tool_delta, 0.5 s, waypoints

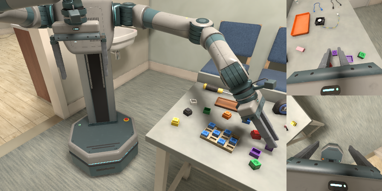R -198 271 573, 0 100 0, -98 0 -18, 128. L 439 459 446, 53 74 -41, -61 0 -79, 30. Camera 498, 0 53 85, 100 0 0

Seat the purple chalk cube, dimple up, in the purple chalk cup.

R500500500500500500500 L496500505500500500487
